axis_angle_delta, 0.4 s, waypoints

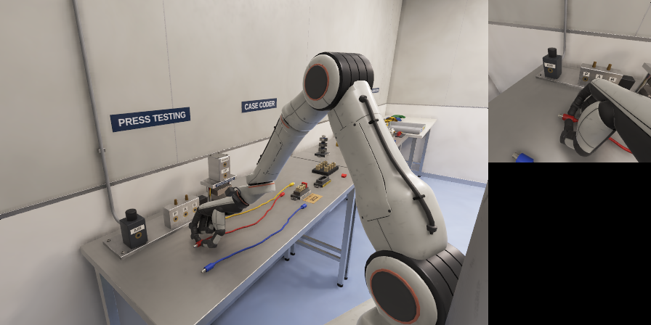R 614 177 9, -19 46 -87, 93 38 0, 0, tips 25 51 153, 26 80 155, 9 63 89, -14 59 80, -31 59 72. Base. Camera -102 382 529, 85 -44 -30, -46 -89 -1

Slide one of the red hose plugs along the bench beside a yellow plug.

position: 2.5 -6.3 -0.4; rotation: -0.15 0.75 0.64 0.1; gripper: 0.0; thumb: 0.1 1.3 -0.6; index: 0.2 -1.3 -0.6; middle: 0.0 0.2 -0.2; ring: 0.0 0.2 -0.2; little: 0.0 0.1 -0.1
base: 0.0 0.0 0.0
